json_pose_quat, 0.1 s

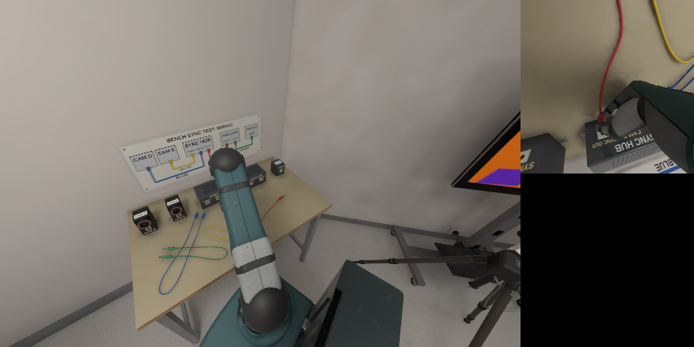R 546 -346 40, 50 -81 -31, 28 49 -83, 4, tips 15 32 124, 16 57 125, 6 45 62. Base. Head -53 39. Camera -9 104 817, 46 -62 -63, -80 -60 0
{"arm": {"position": [0.546, -0.346, 0.040], "rotation": [0.298, -0.016, 0.809, -0.507], "gripper": 0.004, "thumb": [0.015, 0.032, 0.124], "index": [0.016, 0.057, 0.125], "middle": [0.006, 0.045, 0.062]}, "base": [0.000, 0.000, 0.000], "head": [-0.926, 0.687]}

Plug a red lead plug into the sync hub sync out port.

{"arm": {"position": [0.550, -0.348, 0.040], "gripper": 0.000, "thumb": [0.015, 0.039, 0.123], "index": [0.017, 0.050, 0.123], "middle": [0.006, 0.045, 0.063]}}
